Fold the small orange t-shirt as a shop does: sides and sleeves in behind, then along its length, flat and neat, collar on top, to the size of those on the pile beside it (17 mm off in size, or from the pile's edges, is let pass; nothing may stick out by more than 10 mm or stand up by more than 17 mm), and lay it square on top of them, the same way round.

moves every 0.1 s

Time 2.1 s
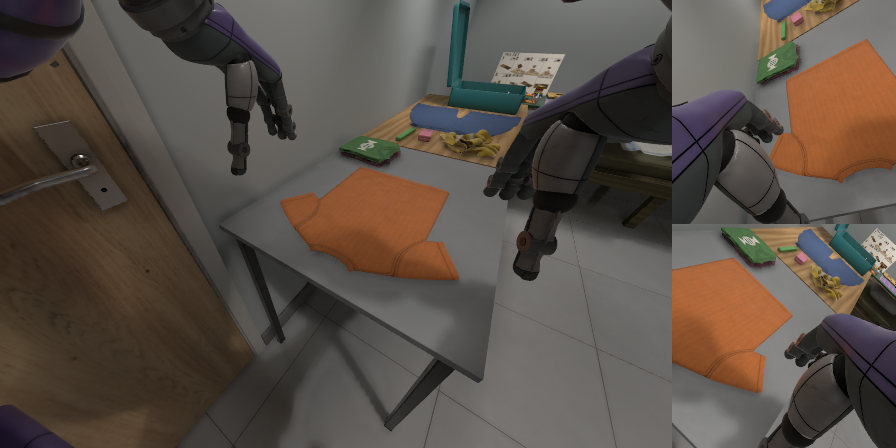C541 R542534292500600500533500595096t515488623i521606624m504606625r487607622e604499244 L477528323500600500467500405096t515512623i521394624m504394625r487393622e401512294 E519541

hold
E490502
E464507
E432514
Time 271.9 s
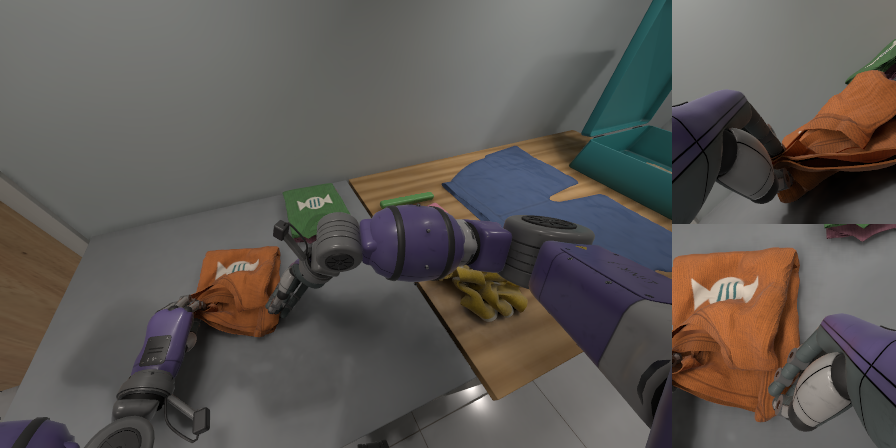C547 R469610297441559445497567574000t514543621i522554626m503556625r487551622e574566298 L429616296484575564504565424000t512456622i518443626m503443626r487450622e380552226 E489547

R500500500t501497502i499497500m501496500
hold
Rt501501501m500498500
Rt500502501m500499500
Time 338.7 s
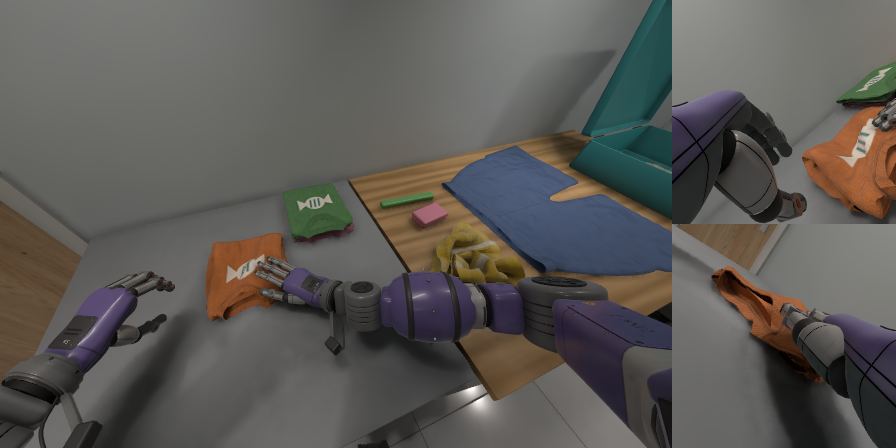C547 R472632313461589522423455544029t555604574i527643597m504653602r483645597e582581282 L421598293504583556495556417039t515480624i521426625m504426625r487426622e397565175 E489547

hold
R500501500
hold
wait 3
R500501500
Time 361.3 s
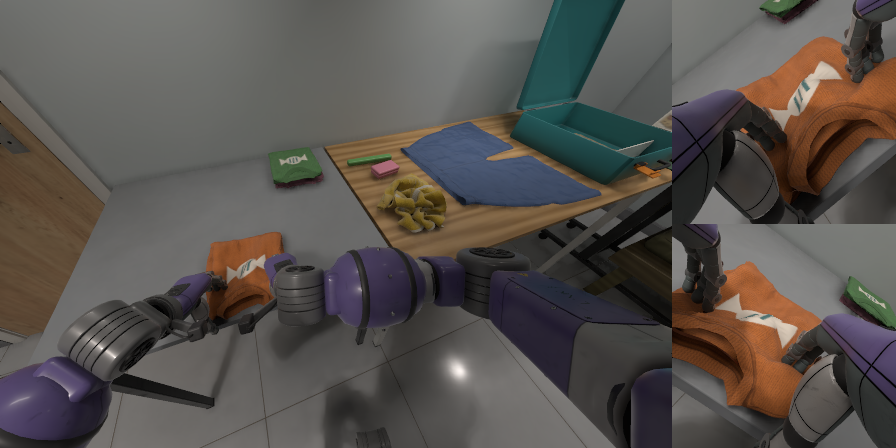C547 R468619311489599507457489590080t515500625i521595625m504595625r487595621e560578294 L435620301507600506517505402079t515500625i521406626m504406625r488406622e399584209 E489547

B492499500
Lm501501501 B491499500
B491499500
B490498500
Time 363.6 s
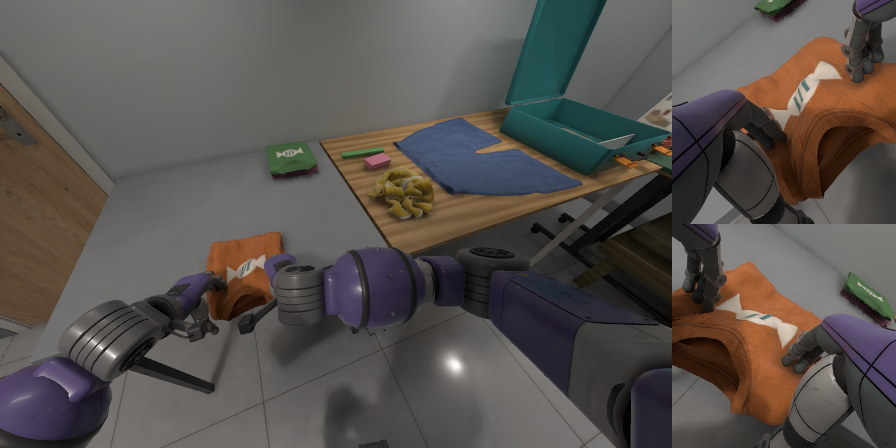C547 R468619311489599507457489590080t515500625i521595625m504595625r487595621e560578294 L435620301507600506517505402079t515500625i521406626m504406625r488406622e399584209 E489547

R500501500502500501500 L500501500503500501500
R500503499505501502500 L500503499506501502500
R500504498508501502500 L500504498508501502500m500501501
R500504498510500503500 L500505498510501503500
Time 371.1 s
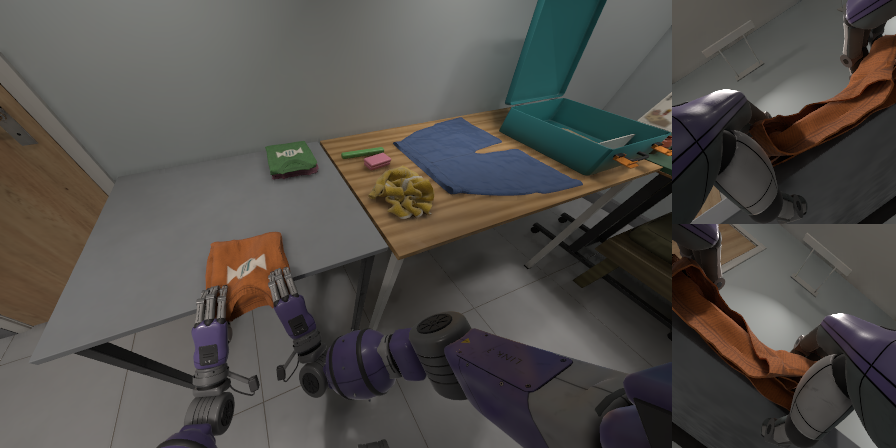C547 R465627320462511592484401505042t515519624i521575625m504576625r487576621e544596273 L433628309479512597490598486042t514482625i521425625m504425626r488424622e437604199 E489547

R501501499505499502500 L501502498505499501500
R501501498 L502501497503499501500
R501501497500499500500 L502501496
R502500496 L502500495499499500500
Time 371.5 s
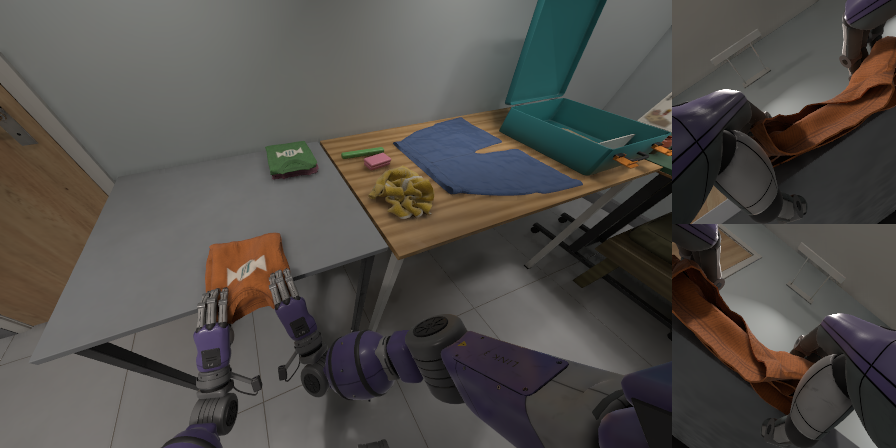C547 R465627319460508591485401502042t515519624i521575625m504576625r487576621e542597272 L434628308477508597489599489042t514482625i521425625m504425626r488424622e439604201 E489547

R502500496498499499500 L502499495498498499500
R502499496497499499500 L502499494497498499500
R502499496496499498500e510496507 L502499494496499499500
R502499496495499498500 L502499495494499498500
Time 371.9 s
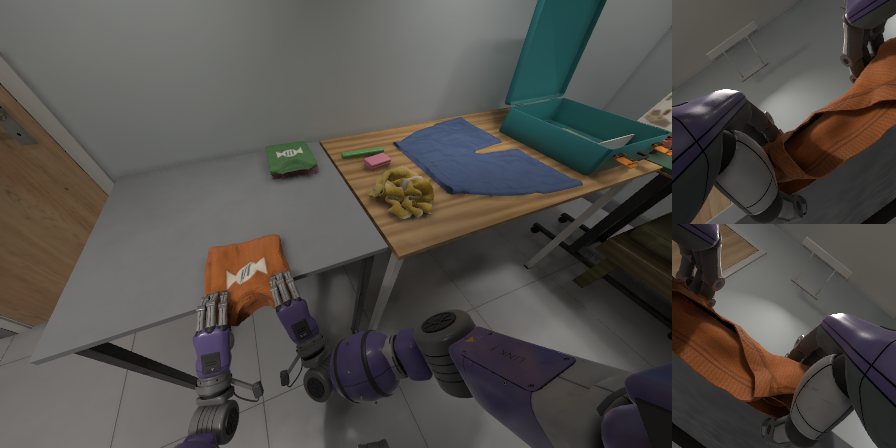C547 R466627317460514590482402507042t515519624i521576625m504576625r487576621e546596274 L435627306475514596491598484042t514482625i521425625m504425626r488424622e440604196 E489547

R501498497494499498500t500501500i500499500m500499500r500499500 L502499495493499498500t501498499m500501499r500502500
R501498497493499498500t500504500i500498500r500495500 L502498495494499498500t501499500i500502500r500501500
R501498497493499498500t501510499i500495500m500497500 L502498496494500498500t500497500i500503500m500503500r500502500
R501497498494499498500t501518496i500490498m500495499r500496500 L502497497494500498500t500495500m500501500r500505500
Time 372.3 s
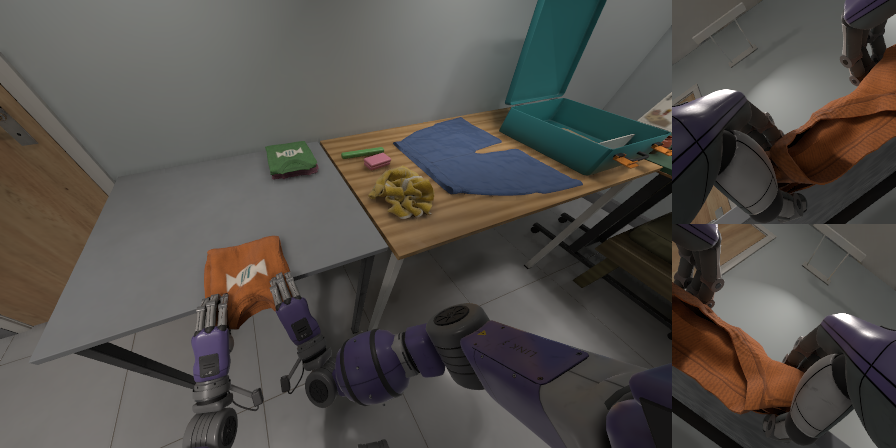C547 R467626315459524588479404517033t516525624i521572625m504574625r488571621e551595276 L436627304475524594494596474039t515480624i521426625m504426625r488426622e441602190 E489547

R500496498495500498500t502526493i500485497m500491498r500497500 L501496498495500498500t501485497i500508499m500504499
R501496499495500498500t501520494i500487497m500492498r500496500 L501496499495500498500t502475493i500514497m500508498r500505500
R500497499496500498500t501510497m500494499r500495500 L501497499495500498500t503473491i500517496m500510498r500504500
R500498499496500498500t500501501i500494499m500496500r500494500 L501497499496500498500t502482494m500509499r500505500
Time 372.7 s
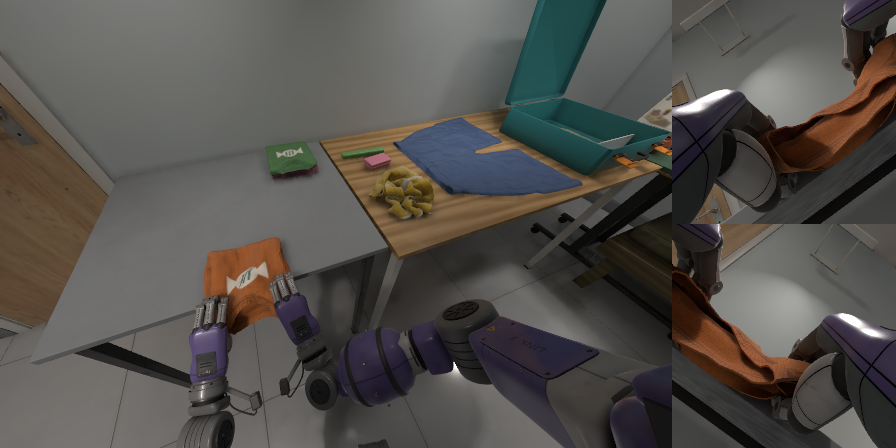C547 R467625315460531586477406523007t517543619i521565624m504566624r488567621e555594277 L436626303476531592497594467007t517456619i521435624m504434624r488432622e442600186 E489547

R500498499497500499500t500498501i500495499 L500498499497500499500t501492498r500505500
R500497500497500499500t500498501r500496500 L500499499497500499500t500497500i499510498r500505500
R499497501497500499500m500498500r500497500 L500499500497500499500t500498500i499509498m500505499r500504500
R499497501t500501500i499496500m500498500 L500498501t500498500r500503500
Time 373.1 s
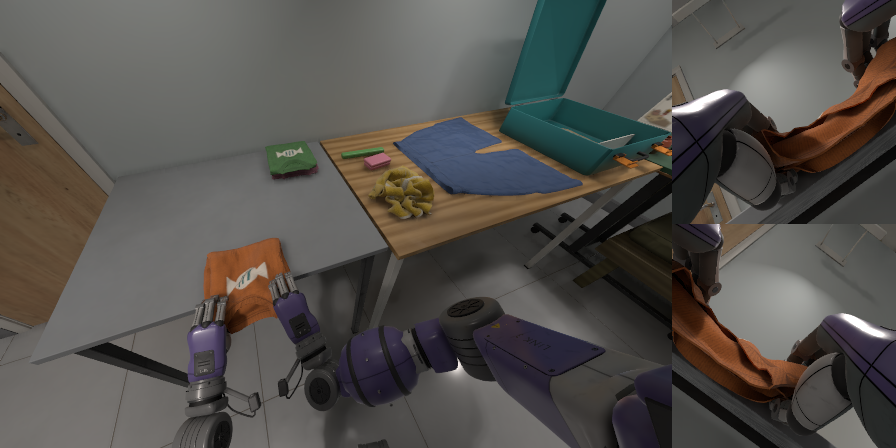C547 R466624315460535585475407527008t516540621i521562624m504564624r487562622e556593278 L436625303476535591498593463006t517458620i521437624m504437624r488438622e443600184 E489547

R500498500498500499500t500505499i499495500m500497500 L500498500498500499500t500496499i500509498r500503500
R500498500t501514495i499490497m500495498r500499500 L500498500m501504499
R500498500499500500500i500490497m500495499r500498500 L500498500499500500500r500502500
R499499501t501510497r500497500 L500499501499500500500t500496499
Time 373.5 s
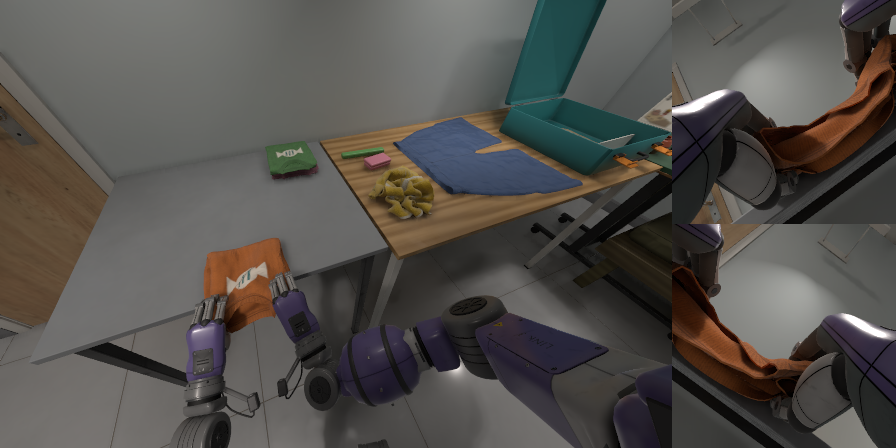C547 R467623315460537584475408529005t516542621i521561624m504562624r487560622e557593279 L436624303477537590499592461005t517459621i521438625m504438624r488441622e443599183 E489547

Rt501506498i500493498m500497499 Lt499498500i499506499r500502500
R500500500t500504499m500497499r500498500 L500500500t499499501i499505499m500502500
Rt500501500i500495499m500498500r500498500 Lt499500500i500504499
Rt500498501i500497500m500499500 Lt499500500r500501500
Rt499497501i500498500 Lt499501500i500503499r500502500
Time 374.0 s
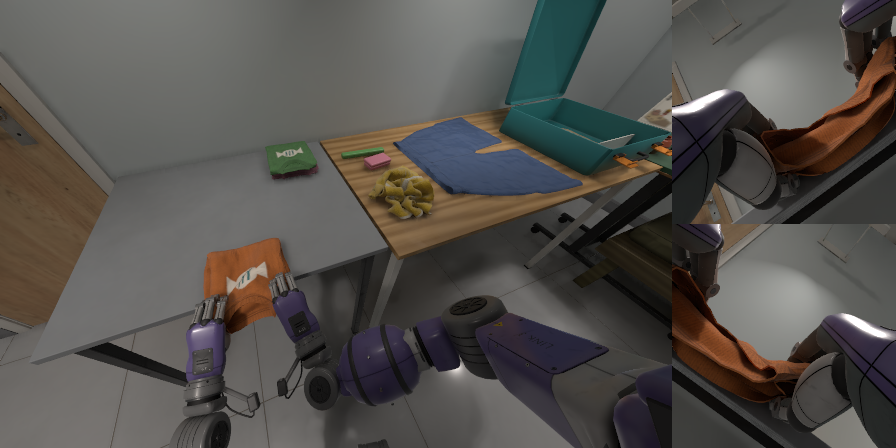C547 R466623315460537584475408529007t516539622i521561625m504561625r487558622e557593279 L436624303477538590499592461007t516461622i521439625m504439625r488442622e444599182 E489547

Rm500499500r500499500 Lt499502501i500502500
Rt499498501i500499500r500499500 Lt499502501i500501500
Rt500498501 Lt500502501
Lm500500501
Rr500499500 Lt500501500
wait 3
R499499500t500504499i500498500m500499500 L500499501t500496499i500502499m500502499
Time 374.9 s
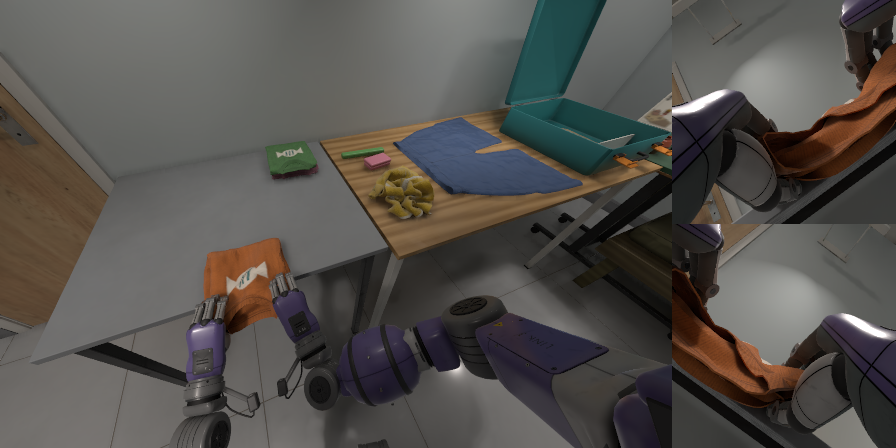C547 R467623315460537584475408529011t515535624i521560625m504560625r487557622e557593279 L436624303477538590499592461012t515466624i521439625m504439626r488444622e443599183 E489547

R499498501t500507498i500496499m500498500 L500498501t501490498i500505499m500503499
R499497501t501515495i500492497m500496498r500499500 L500498501t502482494i499510497m500506498
R500498501t502521492i499488496m500493498r500498500 L500498501t503475489i499515495m500508497
Rt502518493i499489496 Lt502478490r500501500
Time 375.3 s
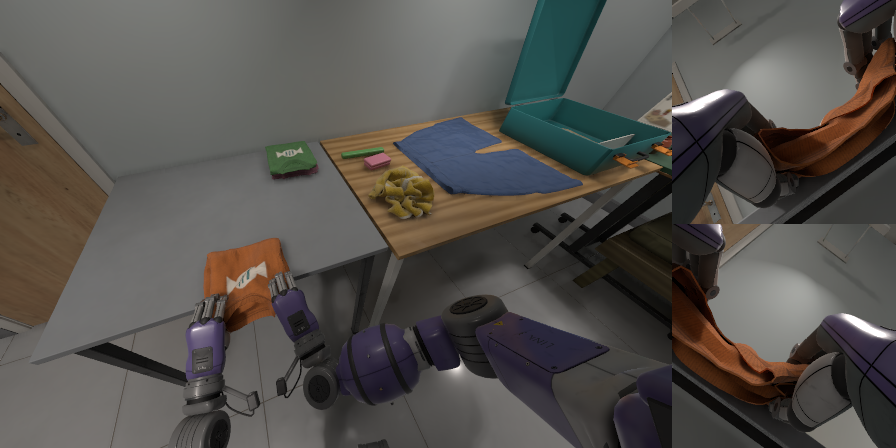C547 R466622315460537584475408529004t515539623i521559625m504559625r487556622e558592279 L436623303477538590499592461004t516460622i521441625m504441625r488444622e444599183 E489547

L500500500t502481492i500514495r500502500
Rt503521491i500486495m501493497r500498499 Lt503478490i499516494m500508497
Rt503526487i499483493m501492496 Lt503475488i499518493m500509496
Rt504527487m501491496 Lt503474488m500510496r500501500
Ri499482493 Lt503474487i499519492r500501500
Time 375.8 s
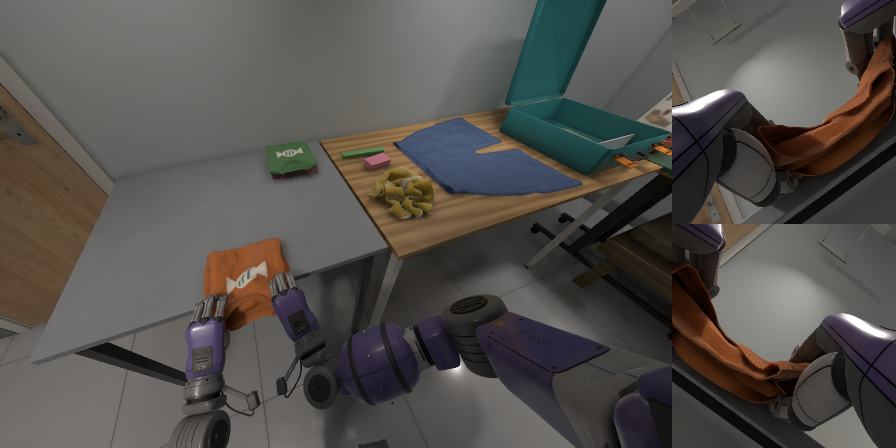C547 R466622315460537584475408529003t515540623i519559625m504558625r487554622e558592279 L436623303477537590499592461003t516459623i521440625m503442625r488446622e444599182 E489547

Rt504527487 Lr500502500
Rt504528486 Li499520492m501510495
Rm500490496r500498500 Lt504474487
Ri499481492
hold
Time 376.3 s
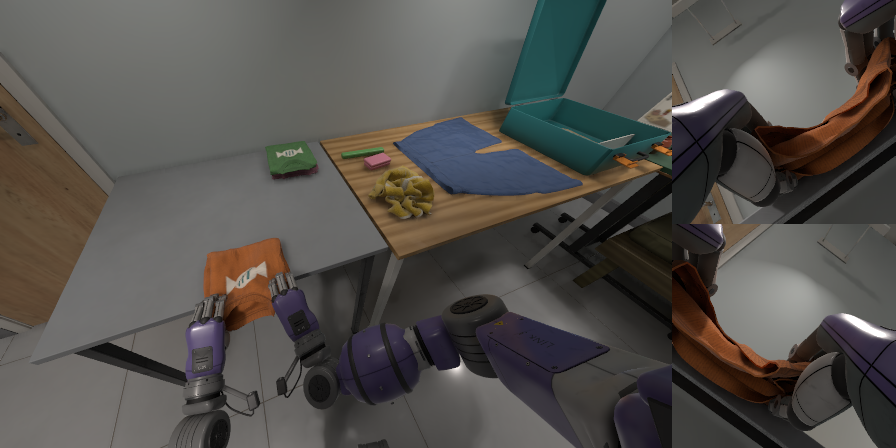C547 R466622315460537584475408529003t516539623i523558625m504558625r487553622e558592279 L437623303477537590499592461003t514459623i519440625m503442625r488447622e444599182 E489547

Rt503529486 Lm501510496
R499500500
hold
R500500500 L500500500t504473487e511501500
Lm501511495e521502500
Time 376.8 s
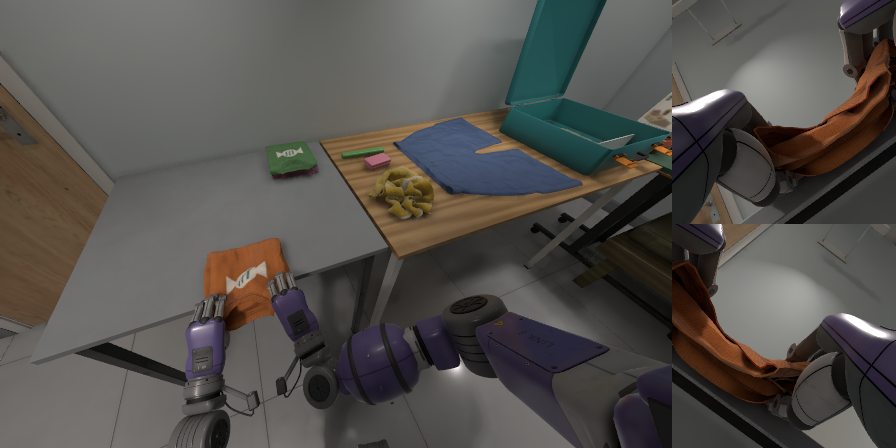C547 R466622315460537584475408529003t517540623i524558625m504558625r487553622e558592279 L437623303477537590499592461003t514459623i519440625m504442625r488447622e445600182 E489547

Le524502501
Le523502502
Le523502503
Le521501503
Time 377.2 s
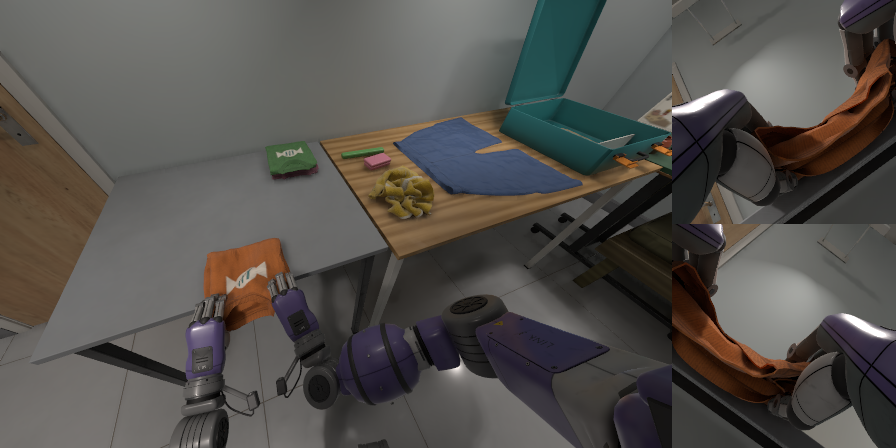C547 R466622315460537584475408529003t517540623i524558625m504558625r487553622e558592279 L437623303477537590499592461003t515459623i519440626m504442625r488447622e455600183 E489547

R500499501499500499500 L500499500i501521492
R500498501498500499500 L500498501498500499500
R500495501497500499500 L499496501497500499500r500501499
R500493501496500499500 L500492501496500499500r500502499
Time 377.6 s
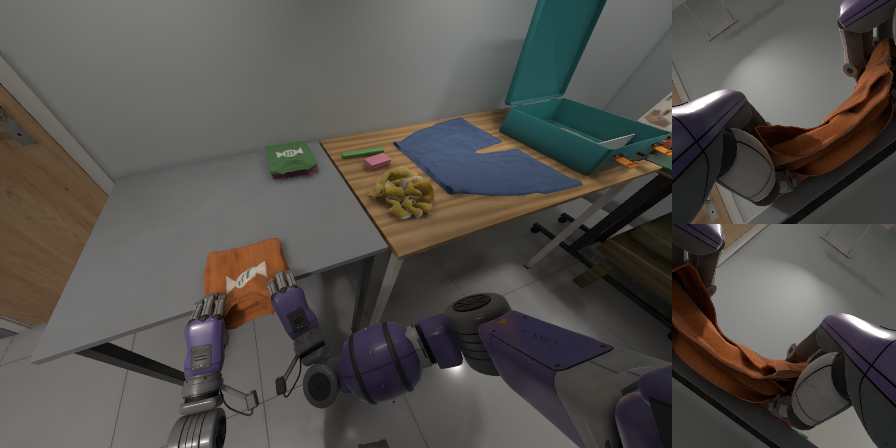C547 R466621315461541583474409532003t517540623i524558625m504558625r487553622e559592280 L436622304477541589500591458003t514459623i518441626m504442625r488447622e458600183 E489547

R500491502495500498500 L500490501495499498500
R499489502494500498500 L500489501494499498500
R499487502494500498500e506493508 L499488502494500498500
R499487502493500497500e506492509 L499486502493500497500
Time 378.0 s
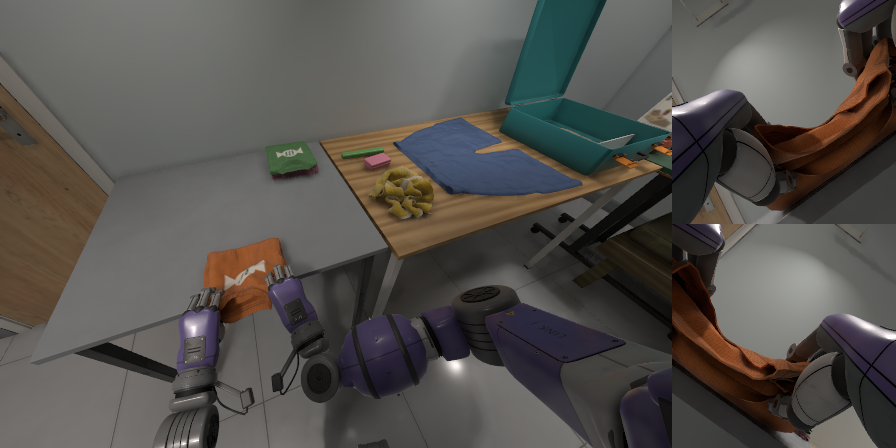C547 R466616316462549579471413540003t517539623i524558625m504558625r487553622e561589282 L436617304478549584503587450003t514459623i518441626m504442625r488448621e459599181 E489547

R499487502493500497500 L499486502493500497500
R499486502493500497500 L499486502493500497500
R499486503493500497500 L499486503493500497500
R499486504493500498500 L499486504493500497500
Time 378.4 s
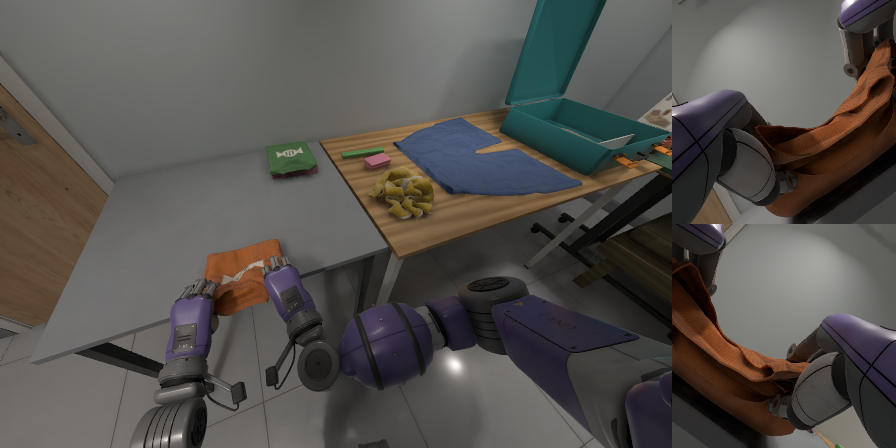C547 R466611317465558574467419548003t516539624i524557625m504558625r487553622e563587285 L436612305480558579506581442003t514459623i518441626m504442625r488448621e458599180 E489547

R498485504492500498500 L498484504492500498500
R498484505491500497500 L498483505492500497500e491504507
R497482506491500496500 L497482506492500497500
R497482507491500496500e498487513 L497482507491500497500
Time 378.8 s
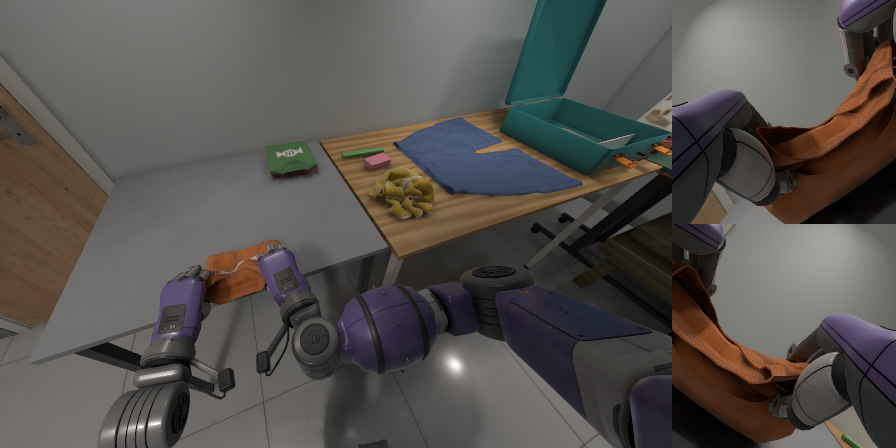C547 R465604319468569564464428559003t516539624i524557625m504558625r487553622e564583288 L435604307483569571510572432003t514460623i518441626m504443625r488448621e455600183 E489547

R496481508491500497500e496486514 L497481507491500497500t505472486
R496481508491500497500e496486513 L496481508491500496500e476507522
R497482507491500497500e495487512 L496482508490500496500e468506524
R497482507491500496500 L496482507490500497500e465504528
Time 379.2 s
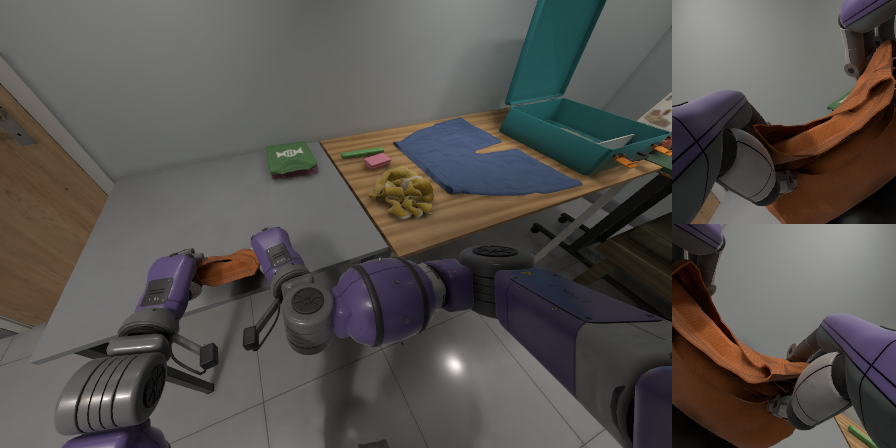C547 R464596322471579554461438568003t516539624i524557625m504557625r487553622e562578294 L434597310487579560513561422003t515460623i518441626m504443625r488448621e445603192 E489547

R496482508490500496500 L497482507490500497500e471503532
R496482508490500496500t503530485r500499500 L497482508490500496500e477503538
R496481509489500496500 L496480509489500496500
R496481509488500496500 L495480510488500496500
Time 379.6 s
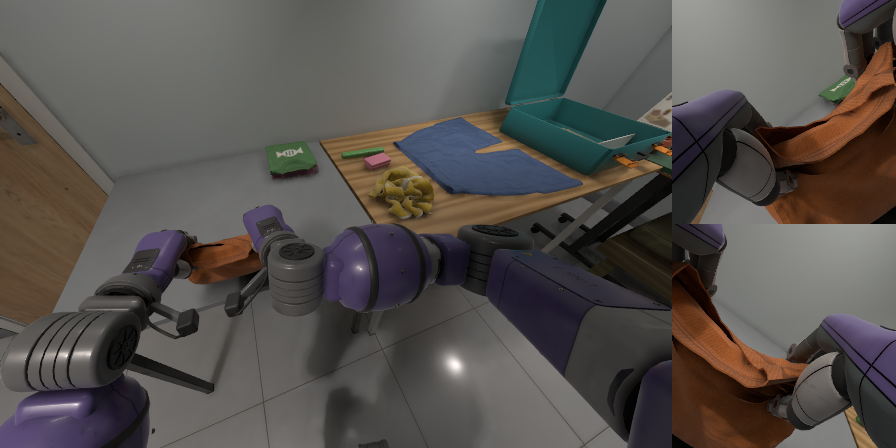C547 R462589325476588541457452577003t516539624i524557625m504557625r487552622e559571299 L432589313492588547516548414003t515460623i518441626m504443625r488448621e434604208 E489547

R496479510488500496500 L495479510488500496500
R495480510488500496500 L496481509488500495500
R496482509489500496500e490480511 L496482508489500496500
R497485507491500496500 L496485507490500497500t504471486
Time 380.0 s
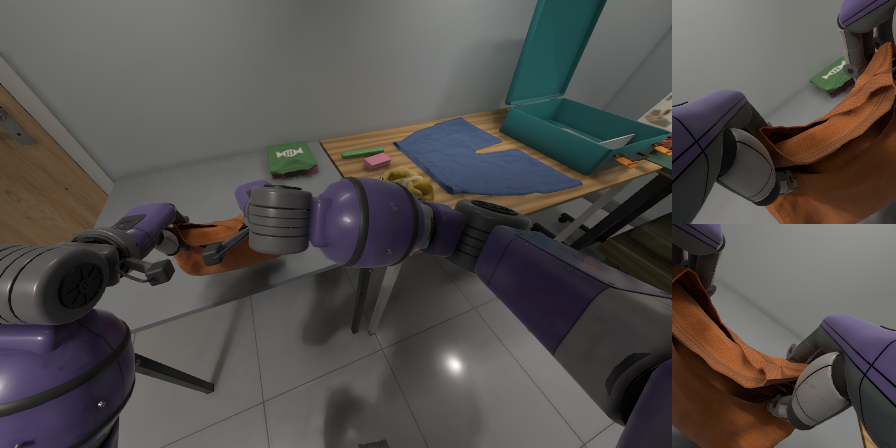C547 R460581328481595526455468583003t516539624i524557625m504557625r487552622e554564304 L431581316497595532519532407003t515460623i518441626m504443625r488449621e427601229 E489547

R498489505493500497500m501490496 L498489506493500498500
R498492503495500499500 L499492504495500498500
R499496502 L499496502i501520492
Lm500511495
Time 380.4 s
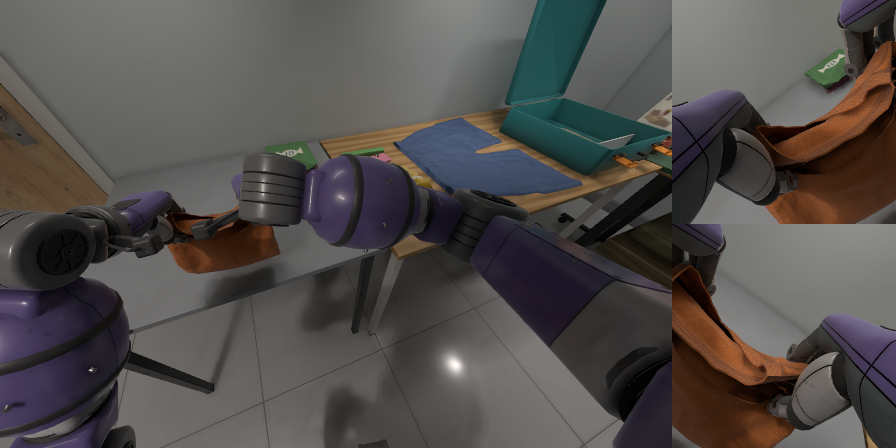C547 R460578329483596520455474585003t517539624i524557625m504557625r487552622e552560306 L430578318500596526519526405003t514460623i517442626m504443625r488449621e425598239 E489547

hold
Lr500501500
hold
hold
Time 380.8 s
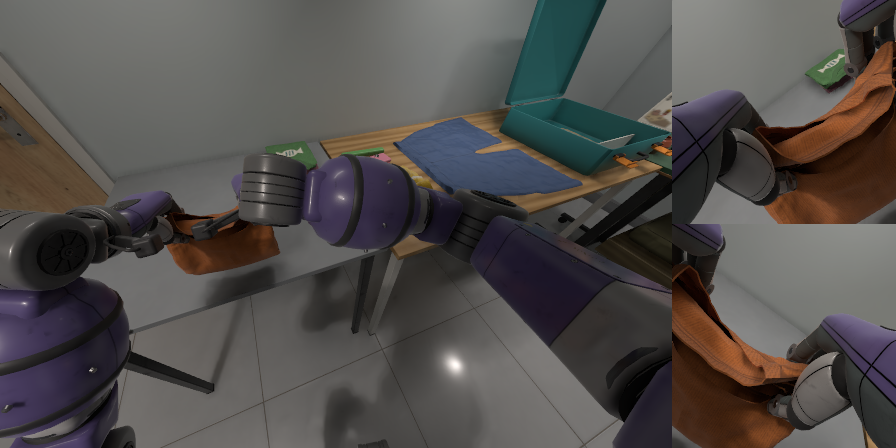C547 R460578329483596521455474585003t517539624i524557625m504557625r487552622e552560306 L430578318500596526519526405002t514460623i516442625m503444625r488449621e425598239 E489547

hold
hold
hold
hold
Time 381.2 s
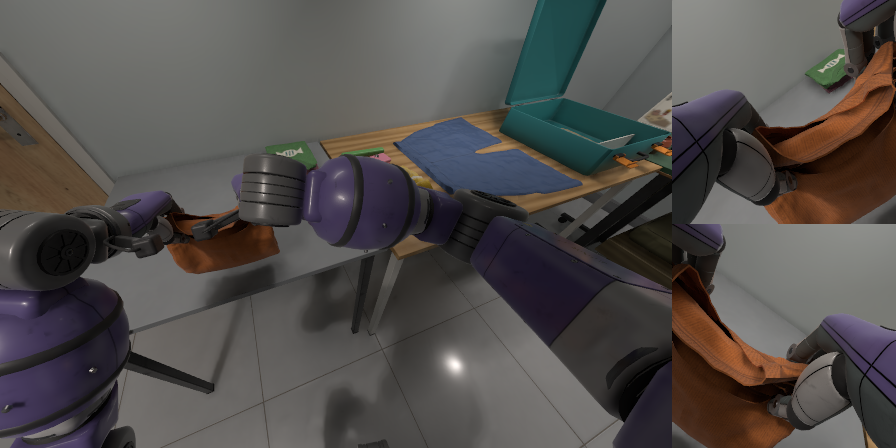C547 R460579329483596521455474585003t517539624i524557625m504557625r487552622e552560306 L430578318500596526519526405002t514460623i516442625m503444625r488449621e425598238 E489547

hold
hold
hold
hold
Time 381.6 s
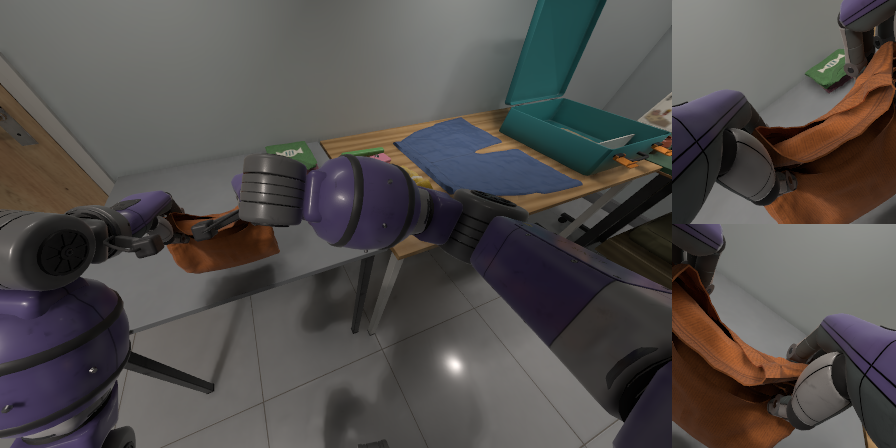C547 R460579329483596521455474585003t517539624i524557625m504557625r487552622e552560306 L430578318500596526519526405002t514460623i516442625m503444625r488449621e425598238 E489547

hold
hold
hold
hold
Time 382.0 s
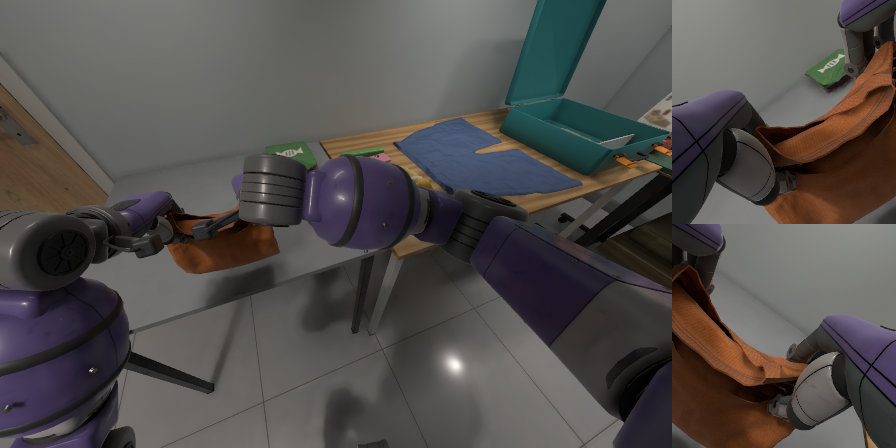C547 R460579329483596521455474585003t517539624i524557625m504557625r487552622e552560306 L430578318500596526519526405002t514460623i516442626m503444625r488449621e425598238 E489547

hold
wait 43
B506503503
B517510510
B530518518
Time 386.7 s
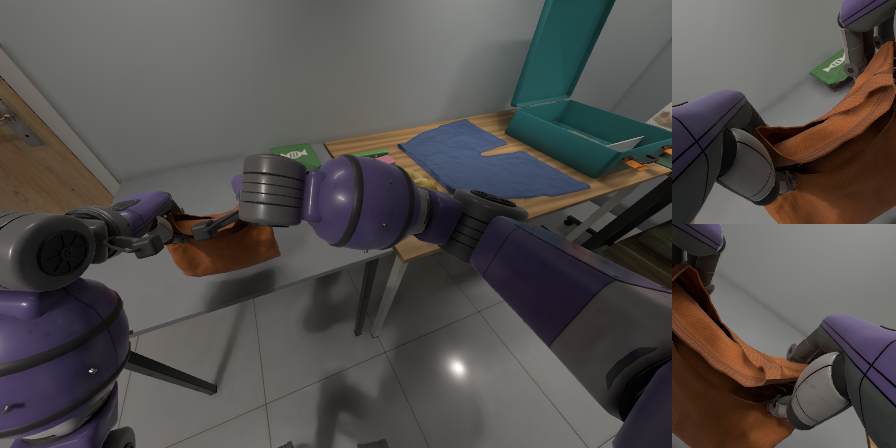C547 R459578330483596521455473585003t517539624i524557625m504557625r487552622e551560307 L430578318499596527519526406002t514460623i516442626m503444625r488449621e424598239 E489547

R497502503499499499500 Li504521492 B541524524
B548528528
Lt504470485 B551530530
Lt502469485r500501500 B550530529
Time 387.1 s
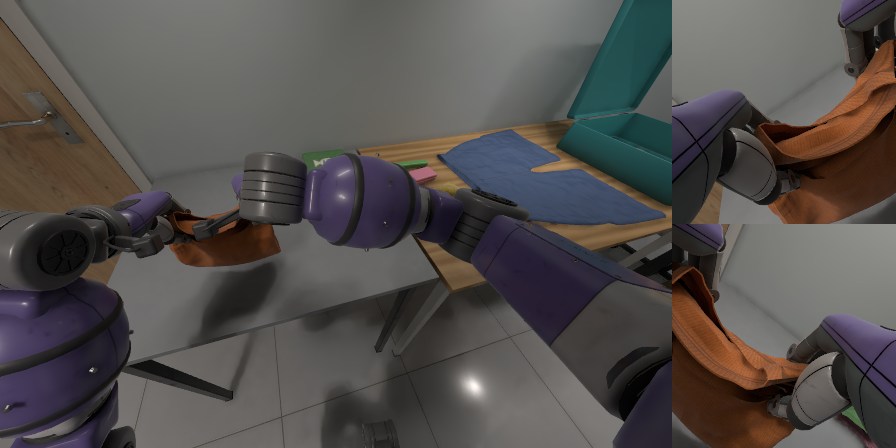C547 R460578329483597520454474585003t517539624i524557625m504557625r487552622e555560303 L430578318500596526519526405001t517461624i527445626m503444625r488449621e427598237 E489547

Li493517492 B547528527
B539523523
Rt502531485 Li493518492 B528516517
B515508509
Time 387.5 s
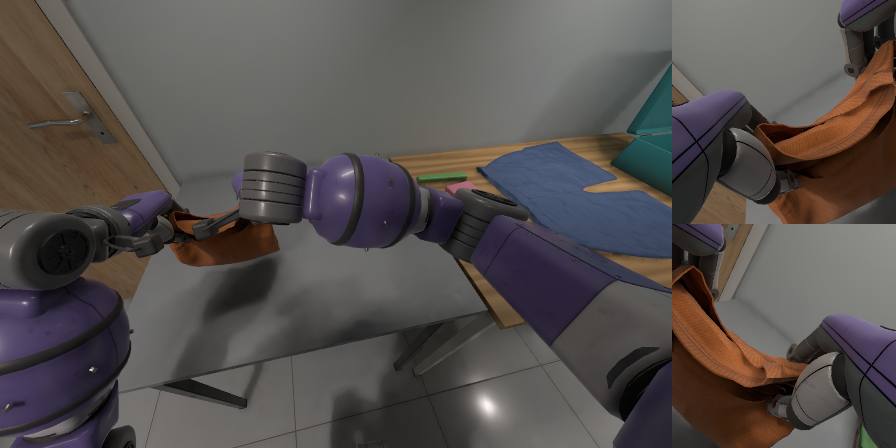C547 R460579329484597520454475585003t517539624i524557625m504557625r487552622e554560304 L430579318500597526519526405001t515460624i523443626m503444625r488450621e426598237 E489547

hold
Rr501499500 Li497520491
hold
hold
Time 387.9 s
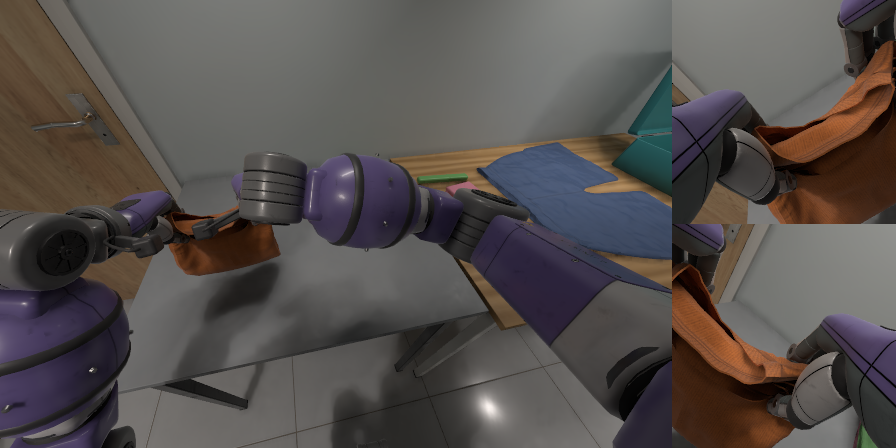C547 R460578329483597520454474585003t517539624i524557625m504557625r488552622e552560306 L430578318500596527519526405001t513460624i516442626m502444625r488450621e425598239 E489547

hold
hold
hold
hold
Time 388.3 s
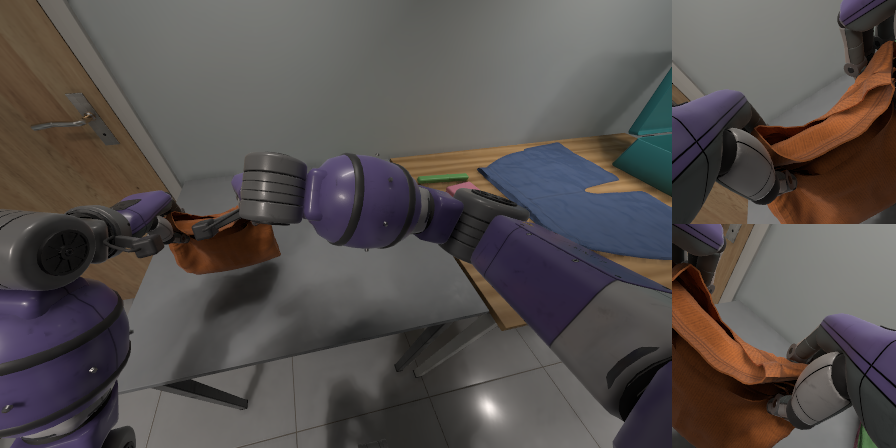C547 R460578329483597520454474585003t517539624i524557625m504557625r488552622e552560306 L430578318500596526519526405001t513460624i517442626m502444625r488450621e425598239 E489547

hold
hold
hold
hold
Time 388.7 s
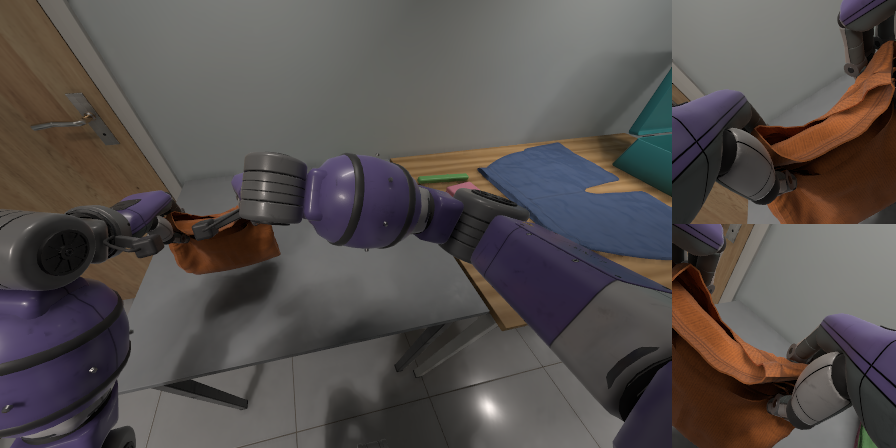C547 R460578329483597520454474585003t517539624i524557625m504557625r488552622e552560306 L430578318500596526519526405001t513460624i517442626m502444625r488450621e425598238 E489547

hold
hold
hold
R503500499 L503500500
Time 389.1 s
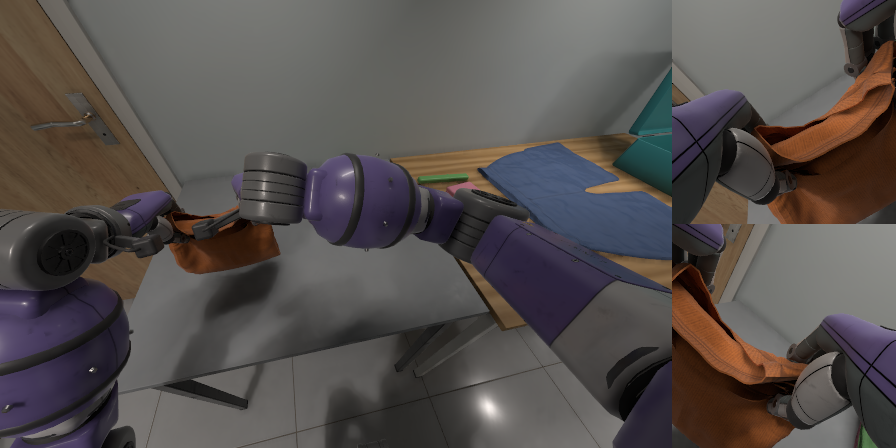C547 R460578329483597520454474585003t517539624i524557625m504557625r488552622e552560306 L430578318500596526519526405001t513460624i517442626m502444625r488450621e425598238 E489547

R507500499499501500500 L507500500499501500500
R513501498498503499500 L512501500498503499500
R518502497498503499500 L516501500498503499500
R522502497497503499500 L520501501497503499500
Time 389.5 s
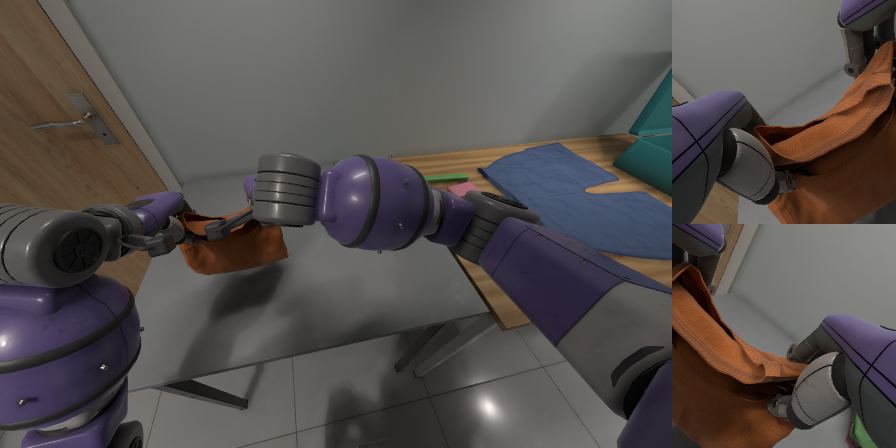C547 R465579328485597519456476587003t517539624i524557625m504557625r488552622e556561305 L435579318501597524517524404001t513460624i517442626m502444625r488450621e427598240 E489547

R525502497496504499500 L523502501497504499500
R525502497496505498500 L524503501496505499500
R524503497496505498500 L523503502495504499500
R521503498495504499500e516498498 L519502503496504498500
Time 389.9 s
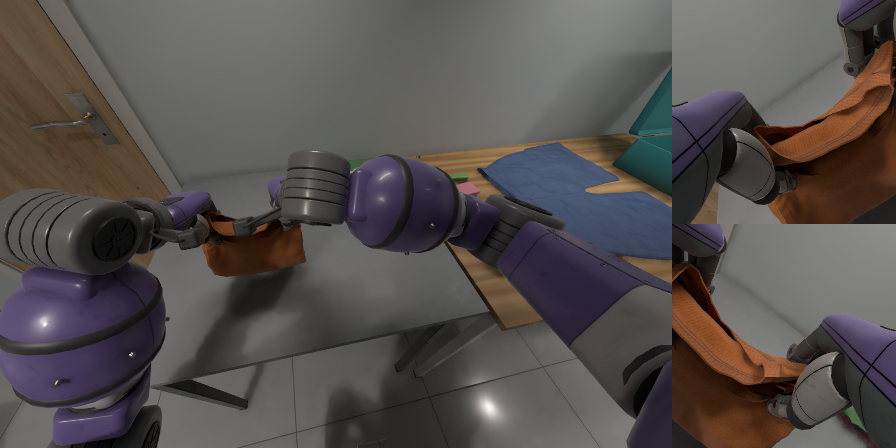C547 R476580327487598514462482591003t517539624i524557625m504557625r488552622e563562304 L445580318504598518511518402001t514460624i517442626m502444625r488450621e430597245 E489547

R518504500495503499500e515497498 L517503503496503498500
R515505502495502499500 L515505504495503499500e500495509
R513507503495502498500 L512507506495502499500e493493508
R511509505494502498500 L510509507495502499500e495495507
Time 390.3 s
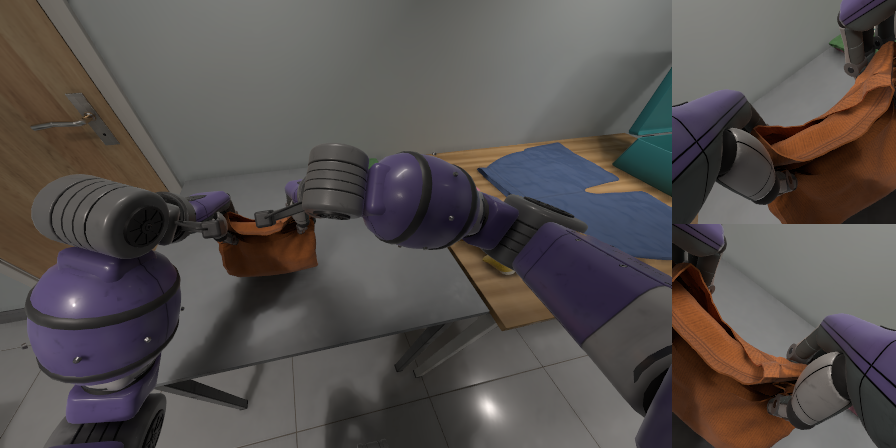C547 R482582327489599507465489593003t517539624i524557625m504557625r488552622e568561303 L451582320506599511507511401001t514460624i517442626m502444625r488450621e430596249 E489547

R510510506494502498500 L509510508494502498500
R507511507494501499500 L507511508493501498500m502510496
R504512508493501499500 L504512509493501498500
R501512510492501499500 L501512510493501498500e496494507
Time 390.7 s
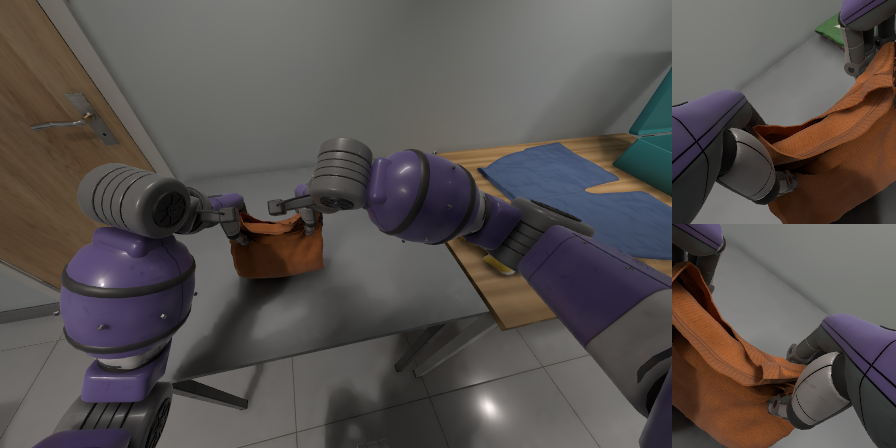C547 R486588330492600496467501594003t517538624i524556625m504557625r488552622e571562302 L455588323509600500505499400001t514460624i517443626m503445625r488450621e432594252 E489547

R498512512492500498500 L498512513493500498500e489491509
R497512516492500498500 L496512516492500499500e493490512
R496512519492500498500 L496512519492500499500e500490514
R496513521492500499500i496482493 L496512521492500498500
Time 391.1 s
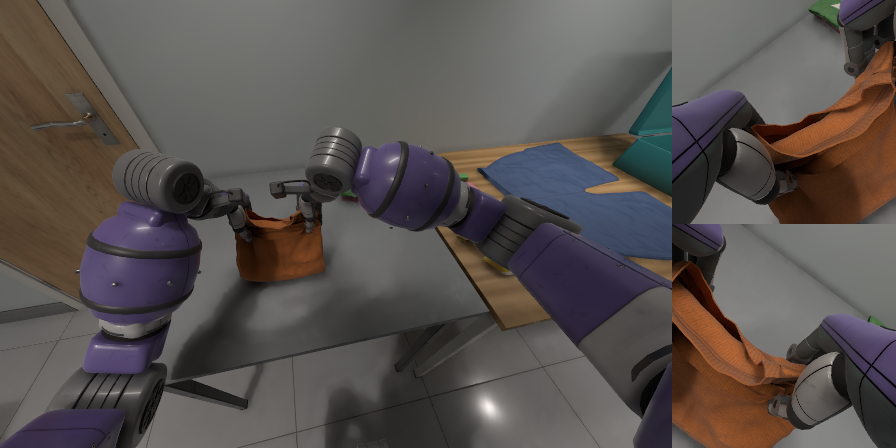C547 R485592336494599486467512594003t516538624i524556625m504557625r488552622e567561303 L454592329511599490505489401001t514460624i517443626m503445625r488450621e429590257 E489547

R495515521492500499500 L496514521492500498500
R496515521492500498500 L496515520492500498500e498488515
R496517521492500498500t503532484m501490495r500499499 L496517521492500498500e494486515
R496518521492500499500 L495518521492499499500e497486515
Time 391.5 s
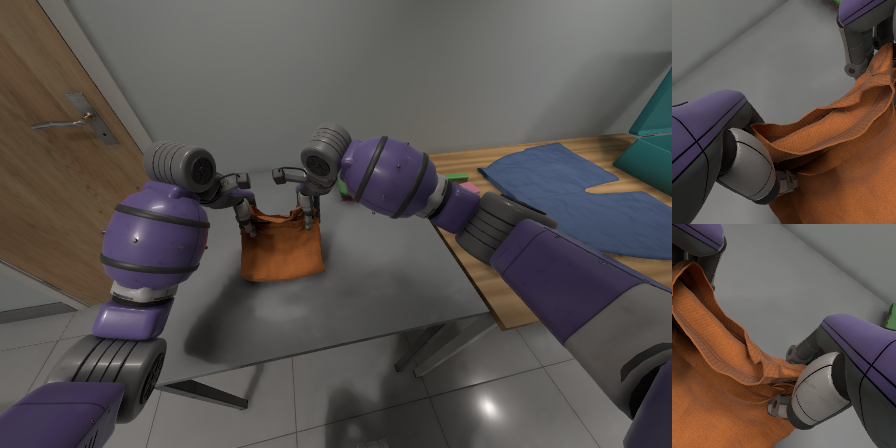C547 R483600346497596472468526591003t517538624i524555625m505557625r488551622e561561304 L452600339514596475504474403001t514460624i517443626m503445625r488450621e429585264 E489547

R496519520493500499500 L495519520493500499500e502487515
R496518518493500498500i495483492r500499500 L497518519494500498500e501487514
R496518516494500498500 L497518517494500498500e498485513
R497516514495500499500i497482492m500490496 L496516514494500499500e500486512
